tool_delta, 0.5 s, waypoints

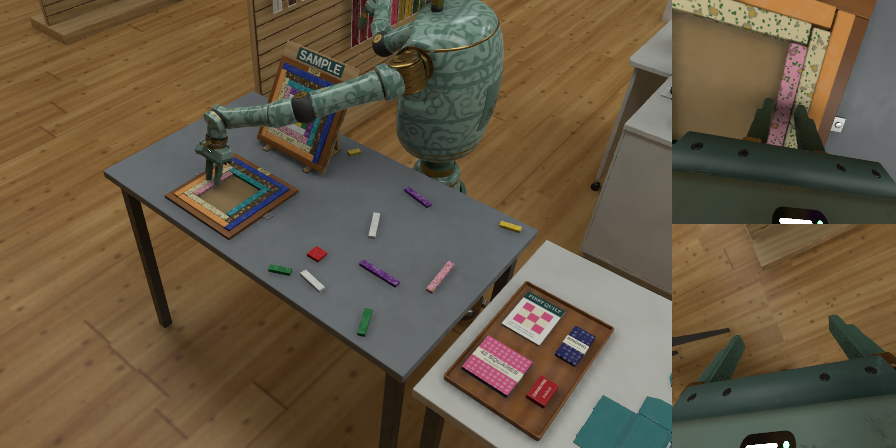R 155 1158 2539, -21 93 31, 78 -3 63, 110. L -396 1280 1636, -17 97 -20, -76 0 65, 29. Base. Camera 1313, 0 67 74, 100 0 0

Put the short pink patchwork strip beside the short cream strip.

R500500500 L504481474501500496500 B500500500
